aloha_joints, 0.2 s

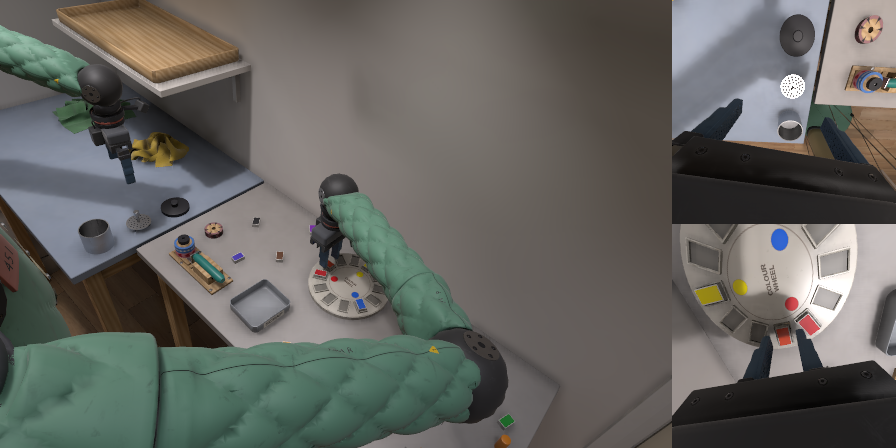R joints 68 20 -91 92 -111 82 -27, 733 70 49, 0 0 -100, -98 -18 0, 34. L joints 73 101 -96 139 -106 73 -139, 398 502 184, 0 0 -100, 0 -100 0, 110. Torso joints 786. Camera 209 -487 853, 51 54 -67, 78 -61 10
[1.277, 1.758, -1.675, 2.434, -1.848, 1.276, -2.426, 1.00, 1.193, 0.356, -1.592, 1.610, -1.936, 1.431, -0.468, 0.31, 0.786]

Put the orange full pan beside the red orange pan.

[1.277, 1.758, -1.675, 2.434, -1.848, 1.277, -2.425, 1.00, 1.222, 0.409, -1.589, 1.647, -1.906, 1.439, -0.586, 0.39, 0.786]
